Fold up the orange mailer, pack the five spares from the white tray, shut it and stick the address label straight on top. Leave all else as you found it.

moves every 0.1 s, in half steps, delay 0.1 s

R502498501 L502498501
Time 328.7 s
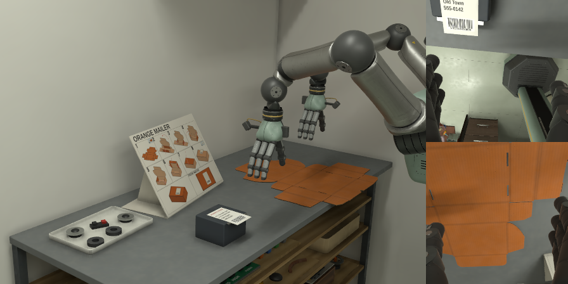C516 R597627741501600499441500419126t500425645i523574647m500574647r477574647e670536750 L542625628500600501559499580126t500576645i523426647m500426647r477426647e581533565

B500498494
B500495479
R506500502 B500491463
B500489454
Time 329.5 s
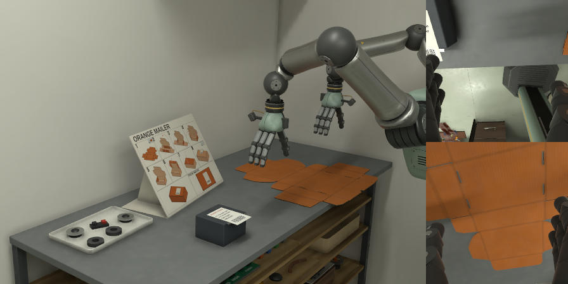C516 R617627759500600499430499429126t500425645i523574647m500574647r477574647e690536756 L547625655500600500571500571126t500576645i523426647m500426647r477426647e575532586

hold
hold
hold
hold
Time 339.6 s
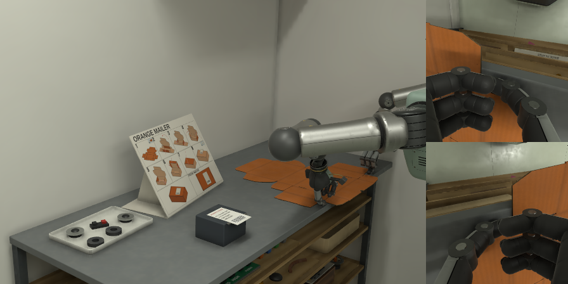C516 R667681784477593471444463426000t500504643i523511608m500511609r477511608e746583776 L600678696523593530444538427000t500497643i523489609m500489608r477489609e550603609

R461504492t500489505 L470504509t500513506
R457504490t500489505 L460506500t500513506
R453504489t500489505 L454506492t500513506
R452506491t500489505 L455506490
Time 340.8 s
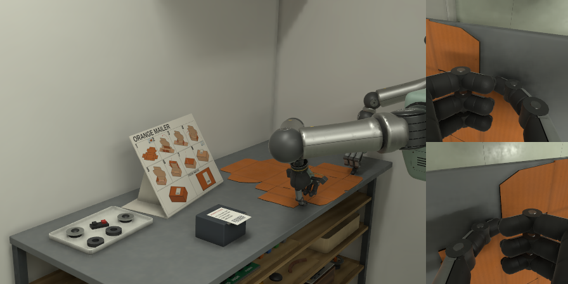C516 R650679780476593470444462426000t500499646i523511608m500511609r477511608e732581779 L583677693523592531444538427000t500501646i523489609m500489608r477489609e550601601

R521506486
Rt500493503 Lt500510504
Rt500494503 L504508495t500509504
Rt500494503 Lt500508504
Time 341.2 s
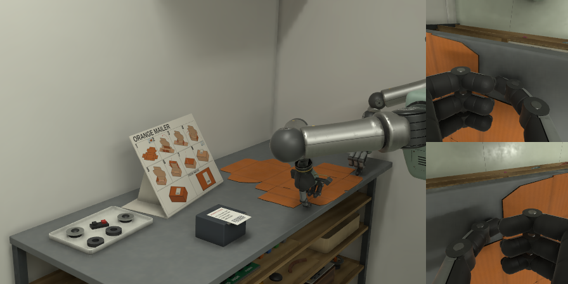C516 R653679778476593470444462426000t500498646i523511608m500511609r477511608e736581778 L586677691523592531444538427000t500503646i523489609m500489608r477489609e550600598

Rt500494503 L509508499
R509508497t500494503 L520510502t500507503
R510510495499498497500 L527510509498498499500
R502508488t500494503 L527510513t500506503
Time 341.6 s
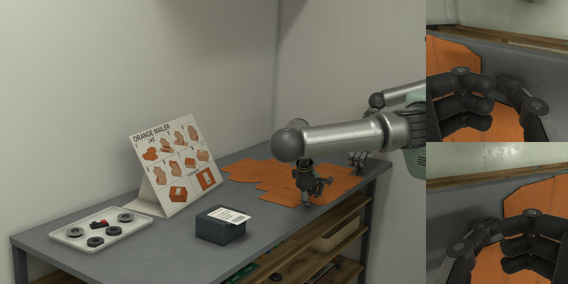C516 R654679778476593470444462426000t500500646i523511608m500511609r477511608e736581778 L588677691523593531444538426000t500502646i523489609m500489608r477489609e550600599

R495506482t500494503 L522508516
R492506480 L517508514t500506503
R491506482t500494502 L513506513t500505503
R495506488500500500500
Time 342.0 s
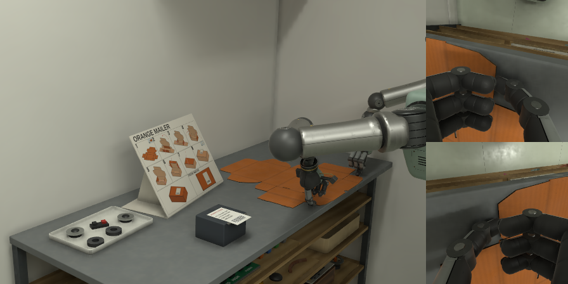C516 R653679776477593470444462426000t500499646i523511608m500511609r477511608e735581778 L591677694522593530445537426000t500502646i523489609m500489608r477489609e550601604

Rt500496502 L507508504t500504503
Lt500503502
Rt500498501 Lt500502502
R497506491t500499501 L507508504
R494502487 L510504509t500501501
R492498485t500501501 L513498513t500501501
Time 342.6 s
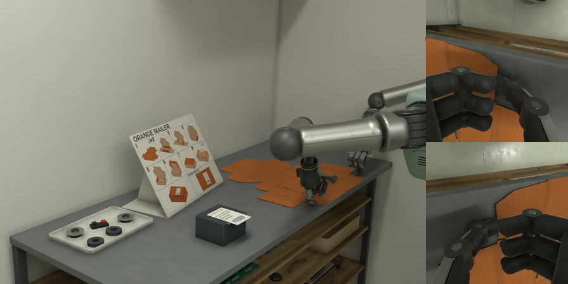C516 R652679775477593471444463426000t500497646i523511608m500511609r477511608e735581778 L591677695522593530445537426000t500503646i523489609m500489608r477489609e550601605

R494494487t500502500 L511494512t500499500
R495488488 L510488509
R495480488501500498500 L508480507499502502500t500496499
R495472488503500497500t500506498 L510470509499502504500
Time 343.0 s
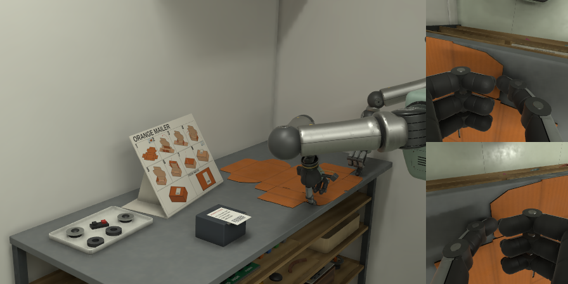C516 R652677774478593470444463426002t500491649i523511608m500511609r477511608e735581778 L592676696522593529445537425002t500509649i523489609m500489608r477489609e550601607

R492464485505498497500t500507498 L513464513497500503500t500493498
R488460479507498498500t500510496 L516460516495500503500e499470544
R483460474506500496500t500512495 L518458523494500504500t500489496e499452554
R477462467506500496500t500513494e482490503 L524458531494500504500t500487495e503448562
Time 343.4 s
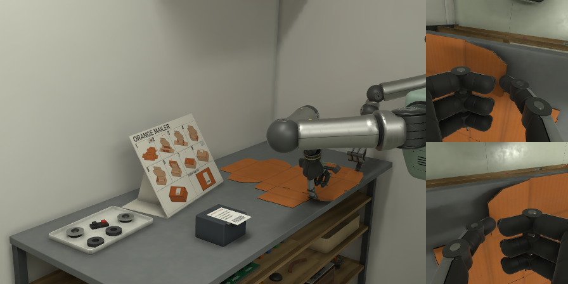C516 R651671773480595475443468424005t500489650i523511608m500511609r477511608e734577778 L594669697520595525443532424005t500512651i523489609m500489608r477489609e549596613

R471466459506498496500t500515494e464478501 L528464536494500504500t500484493e509448570
R473478460503498497500t500516493e462474500 L528474536497500503500t500482492e511456563
R481496473501498498500t500515493e479488501 L519492525t500481491
R494508487t500512494 Lt500484492
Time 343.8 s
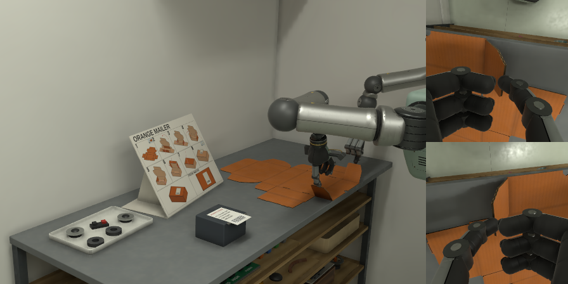C516 R646662767484597480442474423000t500498646i523511608m500511609r477511608e729572778 L598660703515597520442525423000t500506648i523489609m500489608r477489609e551583626

Lt500490495
Rt500504498 Lt500495497
Rt500501500 L503500499t500496497
R501500496t500496503 Lt500505503
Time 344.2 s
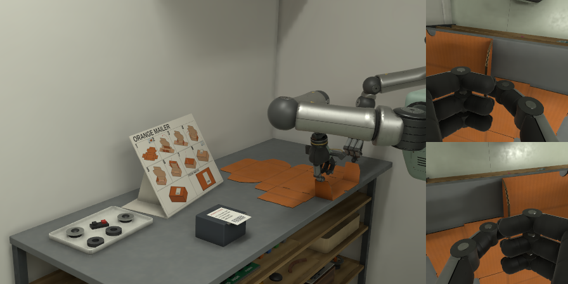C516 R645663766484597479442474423000t500510639i523511608m500511609r477511608e728572778 L599661705516597521442526423000t500489639i523489609m500489608r477489609e551584627

Rt500491505 Lt500510506
Rt500491505 Lt500511507
R504490501t500493504 L497492495e499486496
R509480505500502500500 L491480489e499468485
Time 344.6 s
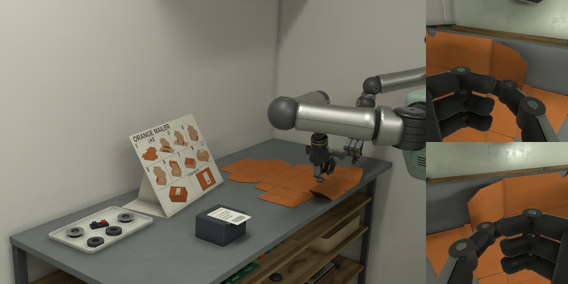C516 R645663766484597479442474423000t500504643i523511608m500511609r477511608e728572778 L599661705516597521442526423000t500496643i523489609m500489608r477489609e551584627

R521486519499502502500 L481486473e496476467
R534506538497500503500 L470506455503502499500e493502443
R536532545t500499500 L467532452503502497500e489526431
R531552541497500501500 L468554456503500497500e494536441
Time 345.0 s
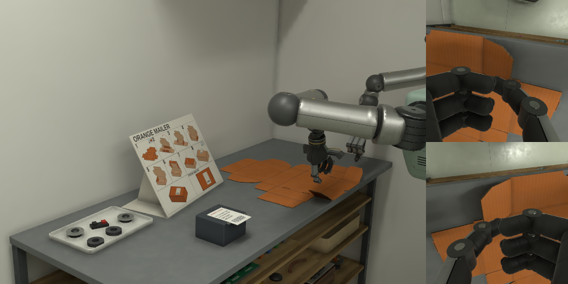C516 R650662771483596478442473423000t500501645i523511608m500511609r477511608e733572777 L595660699516596521441527424000t500499645i523489609m500489608r477489609e550580619

R517564524497500503500 L479566472503500497500
R505568504497500503500 L496568492505500497500
R495550490 L510550507
R488522479 L515520518
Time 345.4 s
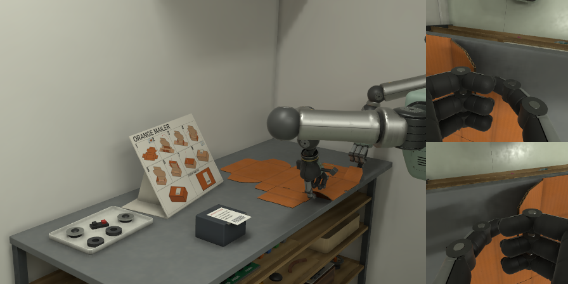C516 R654675776482595476442469424000t500500645i523511608m500511609r477511608e735579778 L591673694519595524442531424000t500499645i523489609m500489608r477489609e549589610

R481486473 L520486523
R480458470 L522460524
R478450465499500502500 L524452529
R476460463497500501500 L526458531503500499500
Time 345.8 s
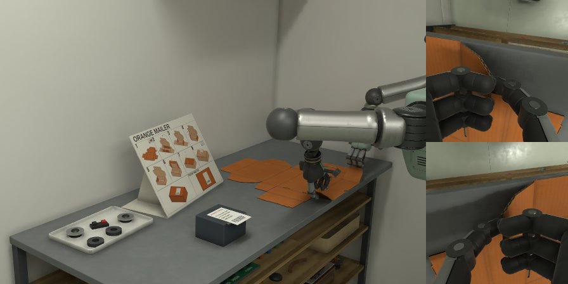C516 R650674771481595476442469424000t500500645i523511608m500511609r477511608e732578779 L594672699519595525442531424000t500500645i523489609m500489608r477489609e549589616

R472470462497500501500 L530470537503500497500
R468476456497500503500e477488501 L533478542503500497500
R463486452494500504500e474490502 L536486545505500497500
R462496448492500504500 L538494550508500496500
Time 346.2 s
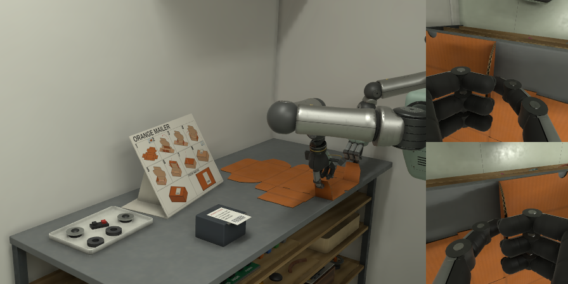C516 R644667763480594474443467425000t500500645i523511608m500511609r477511608e729576779 L601665707520594526443533425000t500500645i523489609m500489608r477489609e550586625

R462510448492500506500 L539510548508500494500
R464524448491500508500 L536524545509500492500t500499499
R471534459491500508500t500501500 L530536537511500493500
R477540467491500508500 L525542527511500493500
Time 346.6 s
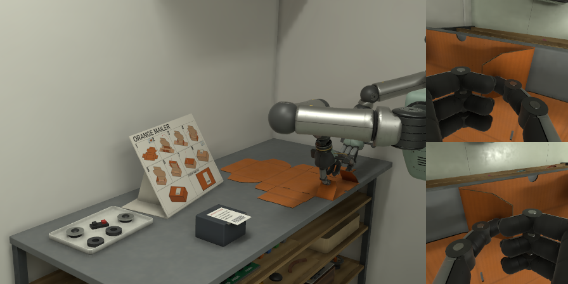C516 R635669752476592469444461427000t500499645i523511608m500511609r477511608e723578779 L609667718524592531444539427000t500500645i523489609m500489608r477489609e553590634

R484536478494500506500 L515536518508500494500
R494526487497500503500 L510526507
R498514493 L506516502
R499508496499500502500 L502508501
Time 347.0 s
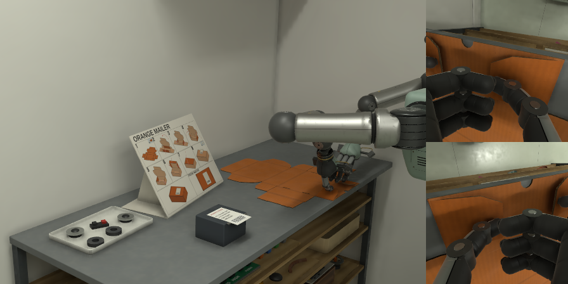C516 R631676747473589464446455429000t500500645i523511608m500511609r477511608e720583780 L613675723528589536446545429000t500499644i523489609m500489608r477489609e553597636

R499508496 L500506500
R499508496 L502508501t500502502
R499508496t500497502 L502508501t500503502
R499510496t500496502 L502508501t500504503
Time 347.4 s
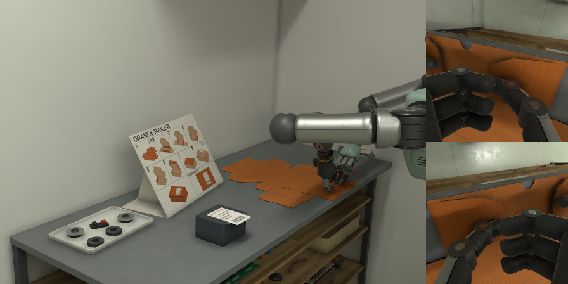C516 R631677747472589464446454429000t500503643i523511608m500511609r477511608e720584780 L613675723527589536446545429000t500497643i523489609m500489608r477489609e554598636

R499510496t500495503 L502510501t500505503
R500510494t500494504 Lt500506504
Rt500492504 L502510501t500507504
Rt500492505 Lt500508505
Rt500491505 Lt500509505
